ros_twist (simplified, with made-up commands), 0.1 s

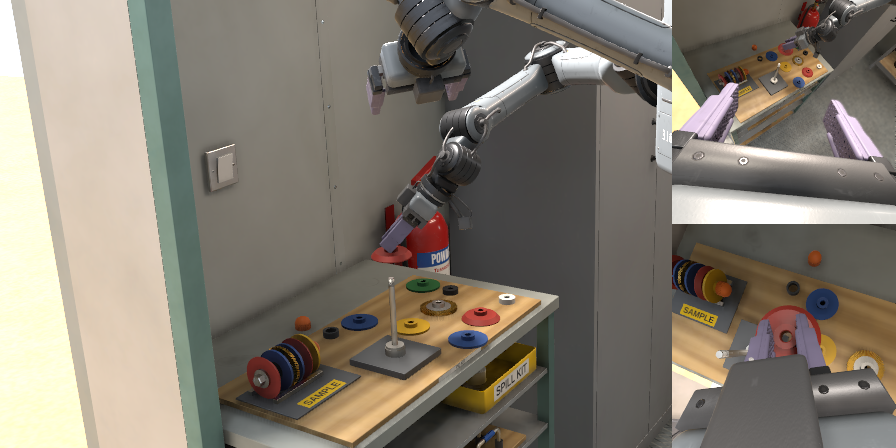R 495 -420 226, 65 -18 -74, -27 -96 0, 27. L 537 118 613, -3 -84 -54, -100 -2 9, 94. Base. Camera 773 1344 835, -9 -95 -30, -99 12 -7

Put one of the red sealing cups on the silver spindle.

right_twist: {linear: {x: 0.041, y: 0.208, z: 0.004}, angular: {x: -0.01, y: 0.00, z: 0.27}}
right_gripper: {position: 0.000}
left_twist: {linear: {x: 0.000, y: 0.000, z: 0.000}, angular: {x: 0.00, y: 0.00, z: 0.00}}
left_gripper: {position: 0.094}
cmd_vel: {linear: {x: 0.000, y: 0.000}, angular: {z: 0.00}}
